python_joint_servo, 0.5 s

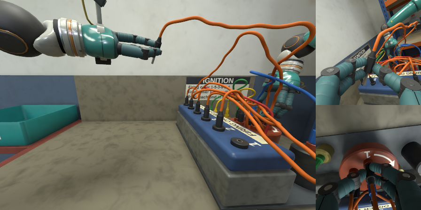R joints 97 78 -99 68 -50 77 7, 518 -400 955, -5 33 -94, -99 7 8, 3, tips 0 -10 144, 12 10 146, -12 10 146. L joints 72 64 -57 119 41 -3 105, 493 -15 1147, 40 -92 1, -82 -36 -45, 9, tips 0 15 145, 12 -10 146, -12 -12 146. Torso joints 469. Base. Head -4 13. Camera 199 -6 1071, 97 -7 -23, -7 -100 0
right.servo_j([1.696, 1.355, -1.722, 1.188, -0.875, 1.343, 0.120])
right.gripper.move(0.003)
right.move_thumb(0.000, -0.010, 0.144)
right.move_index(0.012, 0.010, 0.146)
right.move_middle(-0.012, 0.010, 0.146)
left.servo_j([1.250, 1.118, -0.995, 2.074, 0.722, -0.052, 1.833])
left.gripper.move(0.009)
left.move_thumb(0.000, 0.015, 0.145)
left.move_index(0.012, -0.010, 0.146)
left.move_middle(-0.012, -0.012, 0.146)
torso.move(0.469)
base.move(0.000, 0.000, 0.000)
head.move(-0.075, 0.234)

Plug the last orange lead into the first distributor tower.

right.servo_j([1.707, 1.370, -1.719, 1.213, -0.881, 1.345, 0.134])
right.gripper.move(0.000)
right.move_thumb(0.000, 0.011, 0.132)
right.move_index(0.012, -0.010, 0.137)
right.move_middle(-0.012, -0.009, 0.137)
left.servo_j([1.256, 1.123, -0.991, 2.079, 0.724, -0.054, 1.835])
left.gripper.move(0.000)
left.move_thumb(0.000, 0.006, 0.142)
left.move_index(0.012, -0.003, 0.143)
left.move_middle(-0.012, -0.004, 0.143)
torso.move(0.468)
